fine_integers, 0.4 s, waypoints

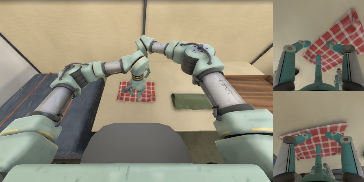R 618 -39 70, 0 0 -100, -71 -71 0, 43, tips 0 -30 147, 26 15 146, -25 15 146. L 450 -6 70, 0 0 -100, 31 95 0, 48, tips 0 32 147, 28 -16 146, -28 -16 146. Base. Head 0 50. Camera 104 0 529, 64 0 -77, 0 -100 0
61765,-3850,7004,29026,-11997,13,4339,0,-3009,14677,2592,1464,14637,-2537,1451,14638,44951,-561,6977,-4955,-30985,-8,4814,0,3207,14674,2799,-1570,14620,-2762,-1624,14641,0,0,0,-15,8715

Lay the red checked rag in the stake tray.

61967,-11274,6863,25389,-18484,-29,4342,0,-3055,14736,2567,1463,14628,-2553,1449,14633,47926,-10941,6458,-1340,-31371,-43,4850,0,3267,14679,2815,-1567,14614,-2773,-1631,14635,-5,-14,1,-20,8713
